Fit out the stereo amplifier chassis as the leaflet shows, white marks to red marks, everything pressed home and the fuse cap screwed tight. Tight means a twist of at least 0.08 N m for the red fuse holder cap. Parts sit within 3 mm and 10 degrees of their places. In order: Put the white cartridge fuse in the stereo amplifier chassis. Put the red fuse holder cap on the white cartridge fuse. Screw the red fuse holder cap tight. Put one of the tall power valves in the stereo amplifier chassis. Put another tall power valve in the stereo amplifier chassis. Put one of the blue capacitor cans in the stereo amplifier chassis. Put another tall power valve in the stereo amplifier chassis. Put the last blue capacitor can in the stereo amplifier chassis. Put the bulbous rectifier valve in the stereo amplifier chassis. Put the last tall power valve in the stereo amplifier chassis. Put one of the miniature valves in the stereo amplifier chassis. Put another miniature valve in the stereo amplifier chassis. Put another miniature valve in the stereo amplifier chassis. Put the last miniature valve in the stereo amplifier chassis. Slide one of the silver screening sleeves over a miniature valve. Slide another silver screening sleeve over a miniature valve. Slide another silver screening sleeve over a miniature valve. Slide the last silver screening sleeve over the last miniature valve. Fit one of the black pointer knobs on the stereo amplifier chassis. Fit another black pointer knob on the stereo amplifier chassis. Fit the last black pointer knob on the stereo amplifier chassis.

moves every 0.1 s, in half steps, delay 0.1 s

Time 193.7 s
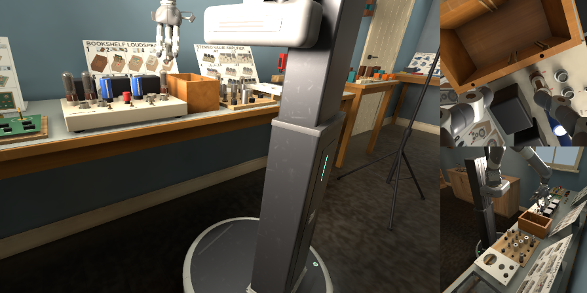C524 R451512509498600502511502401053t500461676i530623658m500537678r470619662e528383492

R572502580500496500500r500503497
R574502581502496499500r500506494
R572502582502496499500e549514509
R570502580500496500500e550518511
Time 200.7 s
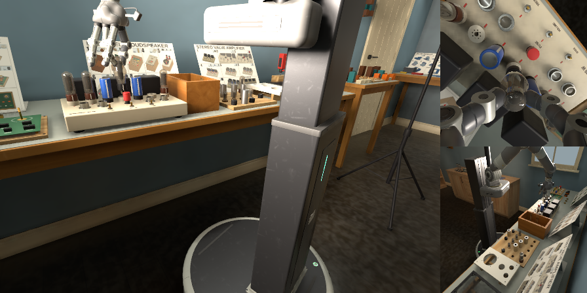C524 R411516468499600502477501403022t500478675i530608671m500523677r470598675e490389483

hold
hold
R499506504498496501500
R498510507498492501500
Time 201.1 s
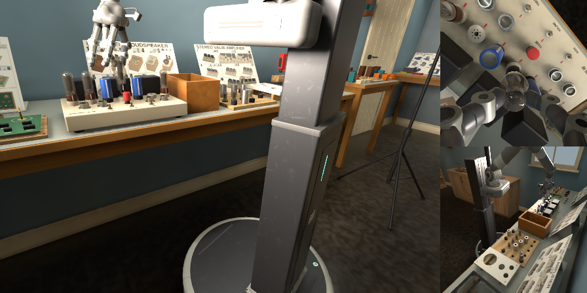C524 R411516468499600502477501403022t500478675i530608671m500523677r470598675e489389483

R497512505
R501512502
R502508499
R500506500e496508508
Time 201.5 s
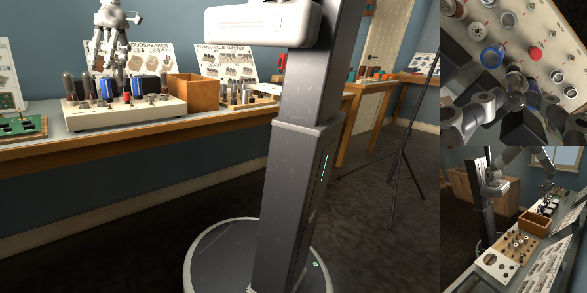C524 R410519469499600501481500402022t500478675i530608671m500523677r470598675e489391485

R500512500
R500516500
R502516499
hold
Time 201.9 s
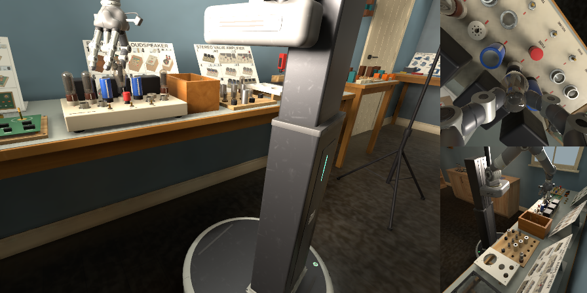C524 R410519469498600501481501402022t500478675i530608671m500523677r470598675e488391486

hold
R502508499499500498500
R504500499
R502498499
R502498499
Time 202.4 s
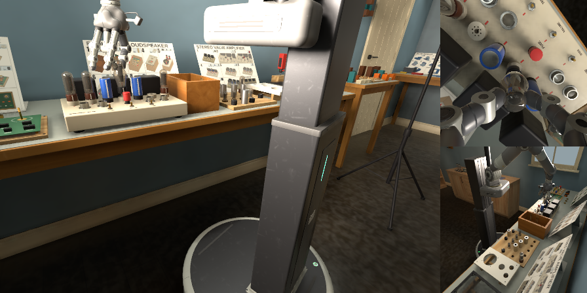C524 R410519469499600501481501402022t500478675i530608671m500523677r470598675e489391485

R502500499
R500506500
R500510500
R500512500
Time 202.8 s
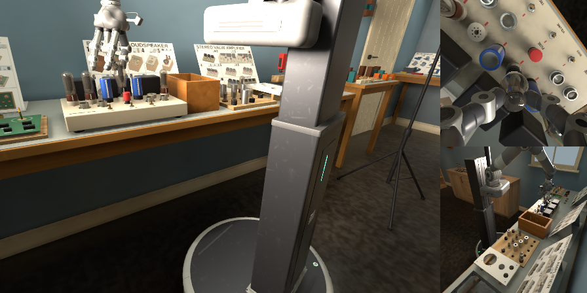C524 R410519469499600501481501402022t500478675i530608671m500523677r470598675e488391485

hold
R500510500
hold
hold
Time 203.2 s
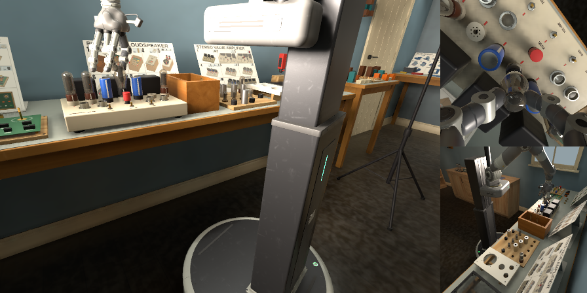C524 R410520469499600501480501402022t500478675i530608671m500523677r470598675e488392486

R502512499
R502520499
R503526501
R501528502
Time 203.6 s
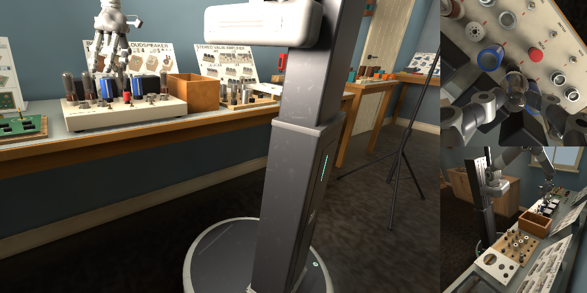C524 R410521469499600501480501402022t500478675i530608671m500523677r470598675e487392486

R501526502
hold
R502512499
R502506499
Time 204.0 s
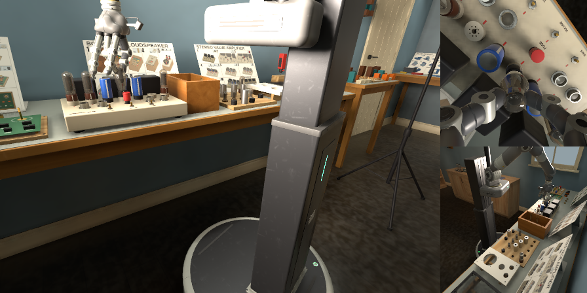C524 R410522469499600501480501402021t500478675i530608671m500523676r470598675e487393486

R502500499
R502498499
R500498500
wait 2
R500500500t500511496m500482494r500499500
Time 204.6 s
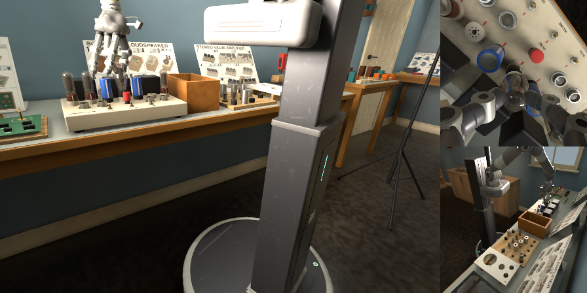C524 R410522469499600501481501402022t500477675i530608671m500523677r470597676e487393486

R500502500t500501500m500499500r500499500
Rt500498500m500501500r500501500
Rt500497500m500502500r500501500
Rt500496500m500503500
R502494499t500490500i500505497m500508500r500507496
R502470499t500485500i500508494m500514500r500515491
R503444501t500488500i500511491m500511500r500516490
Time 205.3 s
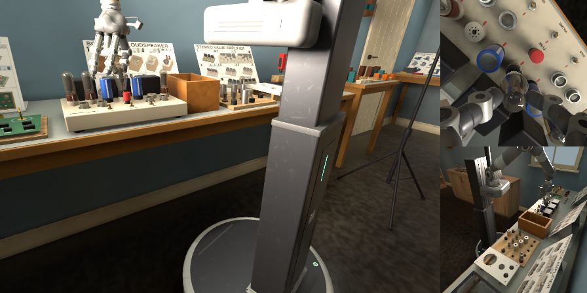C524 R410522469499600501481501402032t500472675i530608670m500527677r470599675e487392486

R508424506i500508494r500515490
R520416517500502500500i500508494r500513490e553460487
R544446538500508500500m500500501r500510492
R566484563499512498500i500505496r500507494
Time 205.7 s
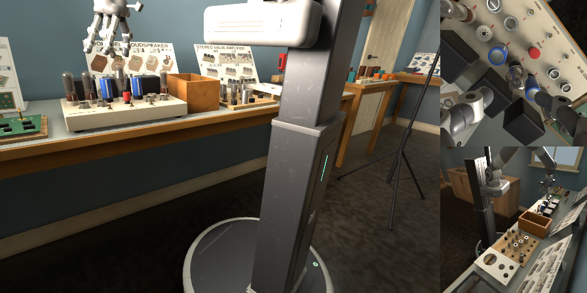C524 R412506471499600501480501402054t500461676i530616665m500538677r470618663e496384483

R576510572499512498500t500499500i500505495
R576518574499512498500i500505495
R576518572500512500500i500505496
R576518574500514500500e557496515
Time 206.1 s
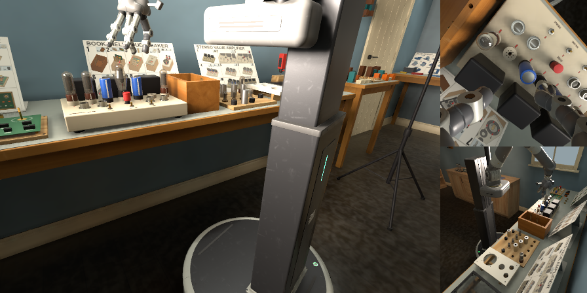C524 R428506485499600501472501404054t500460675i530620661m500538678r470624658e509380484

R578518574500514500500
R578518572500512500500
R576518572500512500500
R576518572499512498500
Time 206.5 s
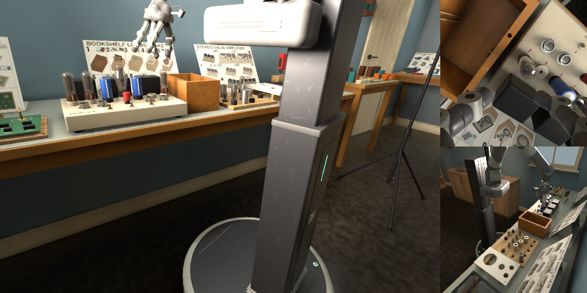C524 R444510502498600501462500407054t500460675i530624657m500538678r470624657e521379487

R576518572501512497500
R576518574502512499500
R576518572500512500500e547512516
R576518572500514500500e545514517
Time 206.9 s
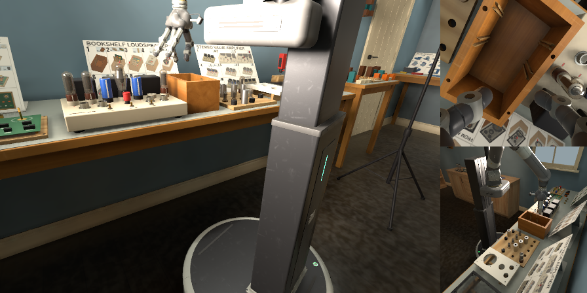C524 R461514518499600501454500411054t500460675i530625657m500538678r470624657e531380489

R576518572502514499500e540514514
R576518572502512499500
R576518572500512500500
R576518572500512500500
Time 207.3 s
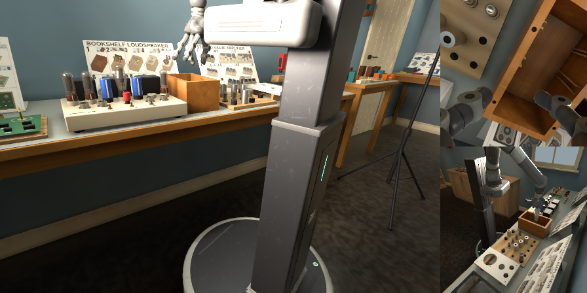C524 R478518534499600501446500416054t500460675i530625657m500538678r470624657e541384493

R576518572502512499500
R576518572502514499500
R576516572502514499500
R578518572502512499500e538532519
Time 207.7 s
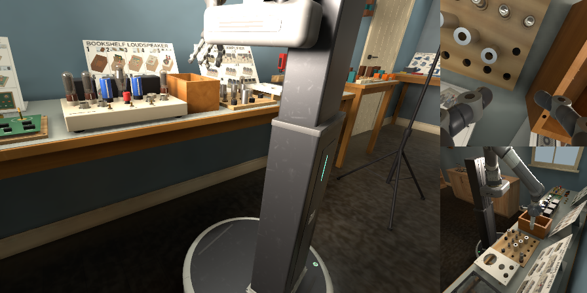C524 R494522551499600501438500422054t500460675i530625657m500538678r470624657e549389497

R576518572502512499500
R576518572500512500500
R576518572500512500500
R576518572502512499500
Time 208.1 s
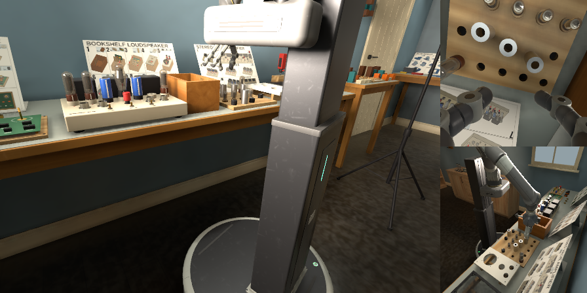C524 R511526567499600501431500428054t500460675i530625657m500538678r470624657e556397502

R574518573502512499500
R573516569502512499500
R560514556502510499500e520540517
R542510539502508499500
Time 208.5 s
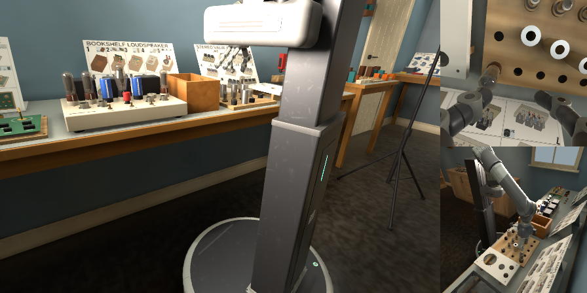C524 R527530583499600501425499434054t500460675i530625657m500538678r470624657e561406507

R521504520
hold
hold
hold
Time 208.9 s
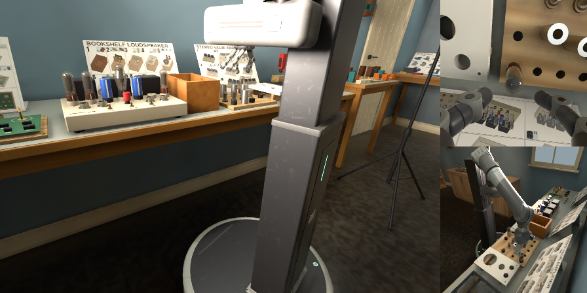C524 R533531589499600501422500437054t500460675i530625657m500538678r470624657e563410508

hold
hold
R498516501500490500500t500504501m500495500
R498532501500478500500
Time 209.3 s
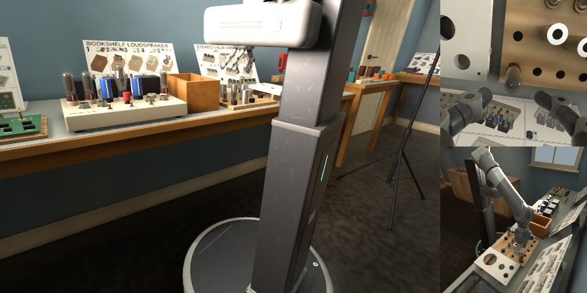C524 R533531589499600502423500436054t500460675i530625657m500538678r470624657e563410508

R498542501500472500500t500505500m500495500
R498540501502472499500t500505500m500495500
R499532498502478499500t500506500m500495500
R500520500500484500500m500495500
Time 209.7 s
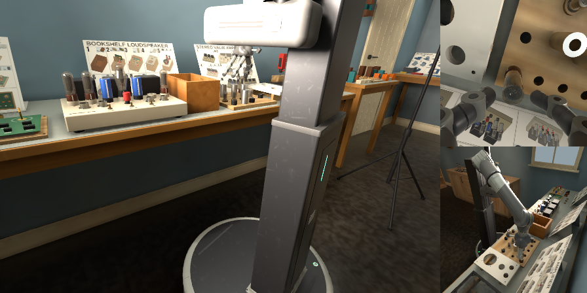C524 R533539589499600501436500424045t500464676i530625657m500532678r470624657e564416511

R500510500t500505500m500495500
Rt500506500m500495500
Rt500506500m500495500
Rt500505500m500495500
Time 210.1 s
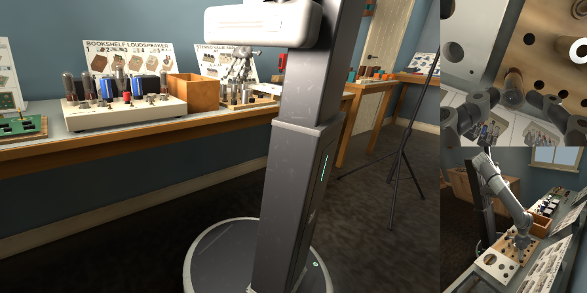C524 R533542589498600501441500419031t500471676i530625657m500526678r470624657e564418512

Rt500505500m500495500
R500498500t500505498i500499501m500492497
R500496500t500513495i500495504m500479492r500497503
R500490500t500521491i500493506m500467484r500493506
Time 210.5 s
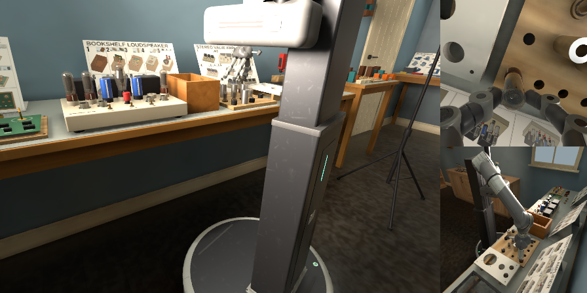C524 R533542589498600501441500419026t500474676i530625657m500523678r470624657e564418512

R500472500t500523490i500493506m500465483r500493506
R499450498t500523491i500492506m500464483r500492506
R496422495t500523491i500492506r500492506
R490404489500502500500i500492506r500492506e498442469
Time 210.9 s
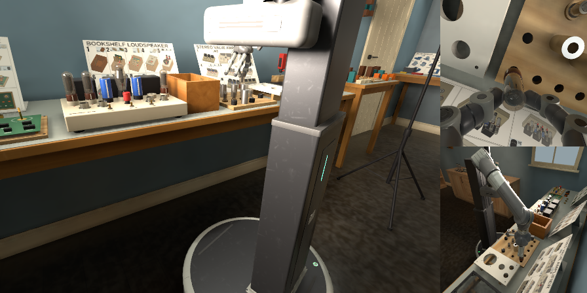C524 R533534589498600502441500419024t500476675i530615665m500522678r470616664e564414510

R464412472500510500500i500492505r500492505e490438468
R436434451500518500500i500492505r500492505e475438468
R415452439497522499500e465442469
R409464433497524499500i500493504r500493504e462448472
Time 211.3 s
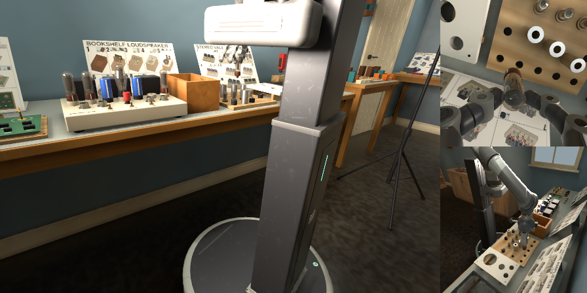C524 R525518582498600502435501424024t500476675i530607670m500522678r470607670e561400502

R410468430498524501500
R412470428498524501500
R413468425498524501500i500496502r500497502
R415468424498524501500
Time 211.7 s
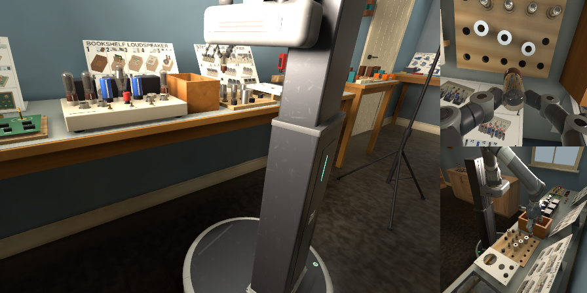C524 R503510565499600502421501439024t500476675i530600674m500522678r470601674e552388496

R417468424499524503500
R417468424499524503500i500498501r500500499
R419468423498524501500e464468465
R420470421498524501500e464472465
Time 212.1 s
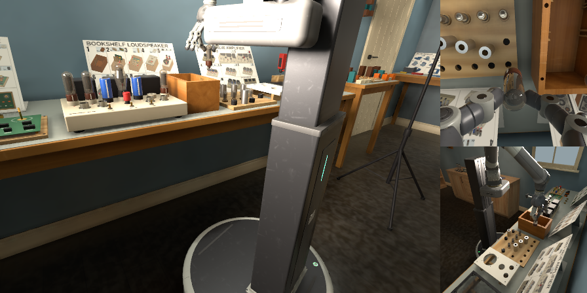C524 R485503548499600502411500455024t500476675i530598675m500522678r470599675e542379487

R421470418498524501500i500499500r500496501e462472462
R423468418498522501500
R424468415498522501500
R424470415498524501500i500498501r500498501
